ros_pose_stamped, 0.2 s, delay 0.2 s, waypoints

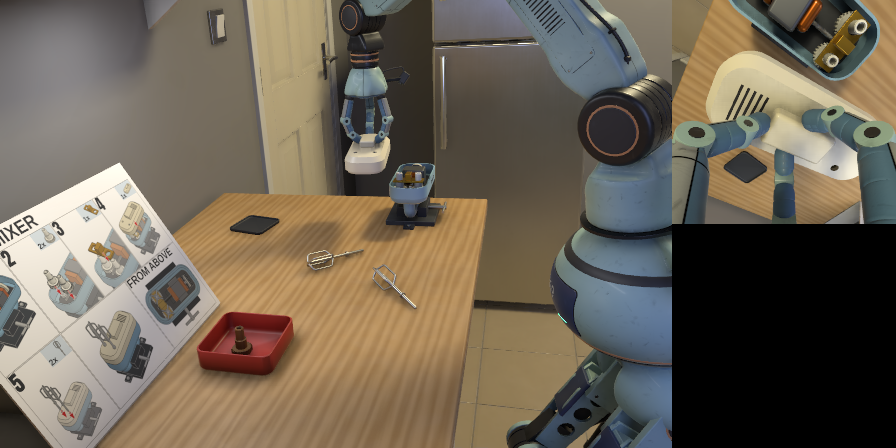R 397 -356 200, 1 -1 -100, 9 100 0, 30, tips 0 -21 145, 22 13 145, -19 11 146. Base. Camera 327 1018 550, 10 -92 -37, -99 -8 -7
pose: {position: {x: 0.3975, y: -0.3562, z: 0.2005}, orientation: {x: 0.044, y: 0.999, z: -0.002, w: 0.004}}
gripper: {position: 0.0297}
thumb: {thumb_x: 0.0000, thumb_y: -0.0208, thumb_z: 0.1450}
index: {index_x: 0.0220, index_y: 0.0127, index_z: 0.1455}
middle: {middle_x: -0.0193, middle_y: 0.0114, middle_z: 0.1458}
base: {forward: 0.0000, left: 0.0000, turn_left: 0.000}

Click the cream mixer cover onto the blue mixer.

pose: {position: {x: 0.3173, y: -0.3846, z: 0.1940}, orientation: {x: 0.085, y: 0.996, z: 0.000, w: 0.002}}
gripper: {position: 0.0159}
thumb: {thumb_x: 0.0000, thumb_y: 0.0064, thumb_z: 0.1295}
index: {index_x: -0.0139, index_y: -0.0074, index_z: 0.1196}
middle: {middle_x: 0.0165, middle_y: -0.0088, middle_z: 0.1189}
base: {forward: -0.0005, left: -0.0002, turn_left: 0.000}
